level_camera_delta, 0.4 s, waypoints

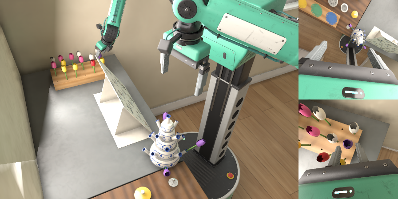R -274 914 1370, -40 86 31, 61 -1 79, 39. L 92 442 547, -1 100 0, -68 -1 73, 110. Base. Camera 1862, 1 69 73, 100 -2 0

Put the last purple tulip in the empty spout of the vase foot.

R484530512499500499495 L500500500500500499500 B500500500
